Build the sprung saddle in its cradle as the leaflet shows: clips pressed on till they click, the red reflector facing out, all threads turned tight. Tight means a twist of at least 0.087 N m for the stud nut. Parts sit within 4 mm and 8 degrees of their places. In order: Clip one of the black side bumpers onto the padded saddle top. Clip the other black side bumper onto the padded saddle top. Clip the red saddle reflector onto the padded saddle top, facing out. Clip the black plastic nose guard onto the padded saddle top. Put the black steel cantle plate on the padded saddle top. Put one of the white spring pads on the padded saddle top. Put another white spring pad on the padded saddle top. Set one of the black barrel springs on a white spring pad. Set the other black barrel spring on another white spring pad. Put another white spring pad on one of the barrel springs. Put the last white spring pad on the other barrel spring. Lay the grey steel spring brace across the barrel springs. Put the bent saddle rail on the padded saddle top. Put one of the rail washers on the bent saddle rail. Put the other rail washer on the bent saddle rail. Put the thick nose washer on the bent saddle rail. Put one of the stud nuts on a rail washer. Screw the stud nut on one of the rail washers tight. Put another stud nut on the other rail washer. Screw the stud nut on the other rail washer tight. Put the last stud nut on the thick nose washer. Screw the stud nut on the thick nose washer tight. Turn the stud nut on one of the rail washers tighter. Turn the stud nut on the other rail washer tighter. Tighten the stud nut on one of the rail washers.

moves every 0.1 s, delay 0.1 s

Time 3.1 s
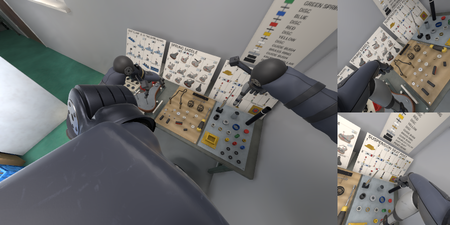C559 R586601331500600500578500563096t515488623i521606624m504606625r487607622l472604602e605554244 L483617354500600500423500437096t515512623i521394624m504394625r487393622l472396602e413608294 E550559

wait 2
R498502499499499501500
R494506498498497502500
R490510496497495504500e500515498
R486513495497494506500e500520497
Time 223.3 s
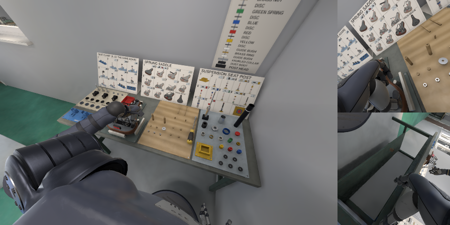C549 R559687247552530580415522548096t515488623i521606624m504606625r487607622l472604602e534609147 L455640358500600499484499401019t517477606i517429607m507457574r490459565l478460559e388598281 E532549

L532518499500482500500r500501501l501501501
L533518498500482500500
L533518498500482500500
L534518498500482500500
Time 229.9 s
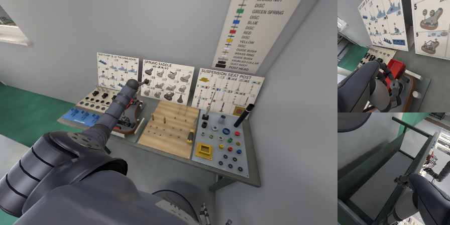C549 R559687247552530580415522547096t515488623i521606624m504606625r487607622l472604602e534609147 L437645408500600500564500423011t517472607i518436608m507455563r490456556l478458551e423611314 E532549

L500507500
L500507500
L500507500
L500507500
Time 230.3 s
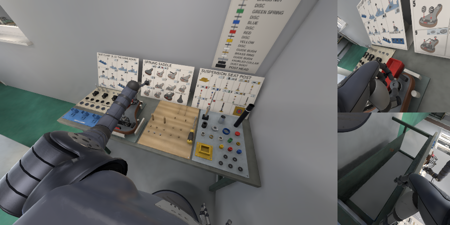C549 R559687247552530580415522548096t515488623i521606624m504606625r487607622l472604602e534609147 L437647408500600500564500423011t517472607i518436608m507455563r490456556l478458551e424612313 E532549

hold
hold
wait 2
Lt499499499i500503499
Lt499500500i500501500
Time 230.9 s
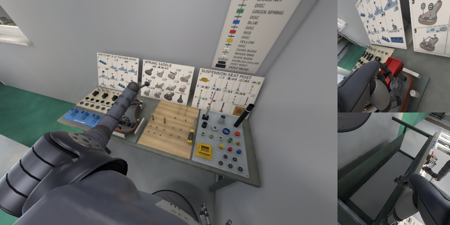C549 R559687247552530580415522548096t515488623i521606624m504606625r487607622l472604602e534609147 L437649408500600500564500423011t517472607i518436608m507455563r490456556l478458551e424612313 E532549

Lt500502500i500498500
Lt500503500i500497500
Lt500504500i500495500m500500501r500500501
Lt500502500m500501505r500501502l500501501
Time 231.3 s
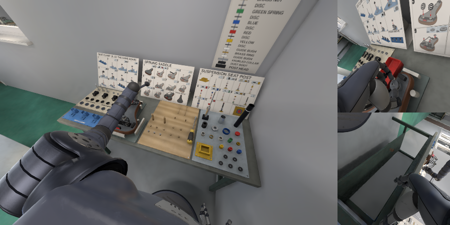C549 R559687247552530580415522548096t515488623i521606624m504606625r487607622l472604602e534609147 L437649408500600500564500423016t517475607i518433608m507455563r490456556l478458551e424612313 E532549

Li499498500m500501506r500502506l500502505
Lm500500506r500502507l500502504
L500497500m499500506r500501504l501501506
L500491500m499500505r499500503
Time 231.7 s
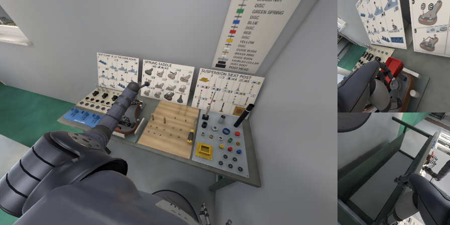C549 R559687247552530580415522548096t515488623i521606624m504606625r487607622l472604602e534609147 L437649408500600500564500423017t517475607i517431608m507456570r490459562l478460555e424612313 E532549

L504485500t501495500i501505500m500501504r500501504l501501504
L510483500499502500500
L519490495499505500500i501505500
L529502486500509500500t500498500
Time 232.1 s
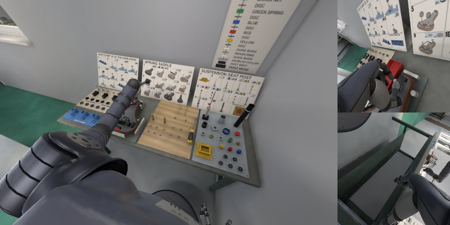C549 R559687247552530580415522548096t515488623i521606624m504606625r487607622l472604602e534609147 L441643408500600500561500421010t518471607i518436608m506457574r490460566l479461559e425611315 E532549

L533512473500513500500t500499500
L530514463500515500500t500501500
L525513457500517499500t500500499i500504499r500500499l500499500e480510469
L522511455500518499500t500499500i500501500r499500500e476506468
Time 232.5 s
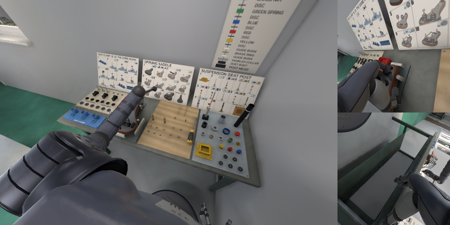C549 R559687247552530580415522548096t515488623i521606624m504606625r487607622l472604602e534609147 L454648393500600500543500410009t518471607i518437608m507457574r490460566l479461559e420617304 E532549

L519510455500518500500t500497499i500503499r500500499
L517510454499518500500t500499500i500498500r500500501
L516510453499517500500
L515510453500516499500
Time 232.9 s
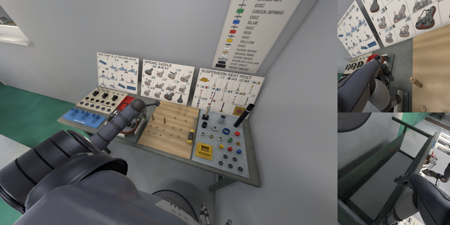C549 R559687247552530580415522548096t515488623i521606624m504606625r487607622l472604602e534609147 L460652376500600500521500402006t518469606i518438607m507457574r490460566l479461559e413618294 E532549

L513510456500515499500
L511510461499512500500
L509510470499508500500r500500499
L507509478499505500500
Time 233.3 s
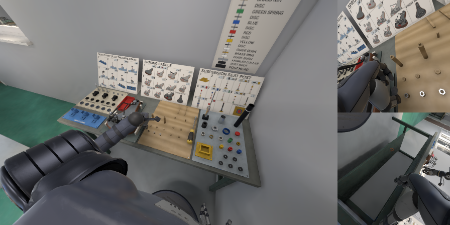C549 R559687247552530580415522548096t515488623i521606624m504606625r487607622l472604602e534609147 L466656357500600500500500400007t517469606i518437607m507457574r490460567l479461559e405617279 E532549

L505506487500504500500
L502503495e496497499
hold
hold
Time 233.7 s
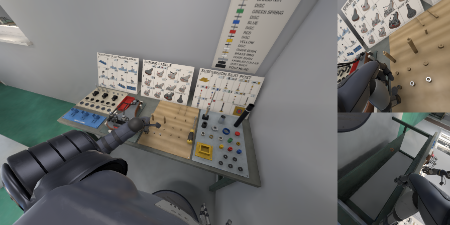C549 R559687247552530580415522548096t515488623i521606624m504606625r487607622l472604602e534609147 L467658353500600500496500400007t517469606i518437607m507457574r490460566l479461559e404616277 E532549

hold
Le494493507
Le484481519
Le479471529
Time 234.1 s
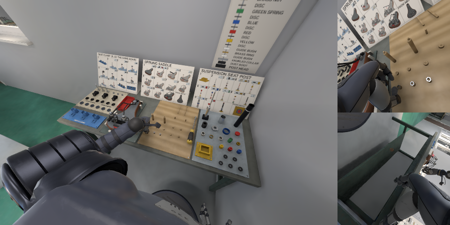C549 R559687247552530580415522547096t515488623i521606624m504606625r487607622l472604602e534609147 L467658353500600500497500400007t517469606i518437607m507457574r490460566l479461559e402615278 E532549

Le480468532
L500500500e483467532
Le487467531
Le491467530
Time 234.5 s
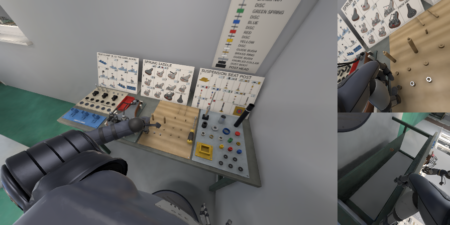C549 R559687247552530580415522548096t515488623i521606624m504606625r487607622l472604602e534609147 L467658353500600500497500400007t517469606i518437607m507457574r490460566l479461559e393598294 E532549

Le494469528
Le497471526
Le499474523
Le501477520
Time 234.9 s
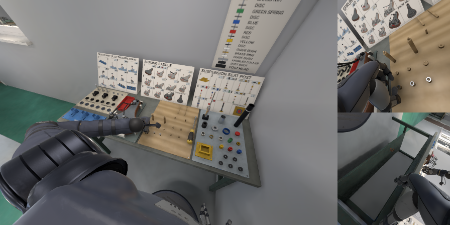C549 R559687247552530580415522548096t515488623i521606624m504606625r487607622l472604602e534609147 L467658353500600501497501400007t517469606i518437607m507457574r490460566l479461559e392589303 E532549

Le501480517
Le503482516
Le503484514
Le503486512
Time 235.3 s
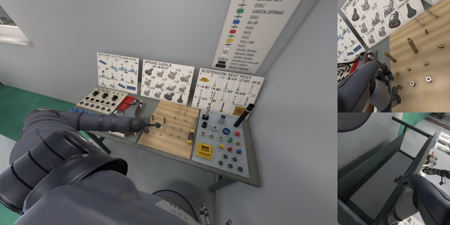C549 R559687247552530580415522548096t515488623i521606624m504606625r487607622l472604602e534609147 L467658353500600500497500400007t517469606i518437607m507457574r490460566l479461559e393578312 E532549

Le503488510
Le502488509
Le505489510
Le504490509
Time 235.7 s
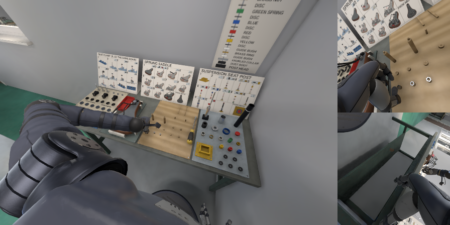C549 R559687247552530580415522548096t515488623i521606624m504606625r487607622l472604602e534609147 L467658353500600500497500400007t517469606i518437607m507457574r490460566l479461559e395574317 E532549

Le503490508
Le503491507
Le505491508
hold
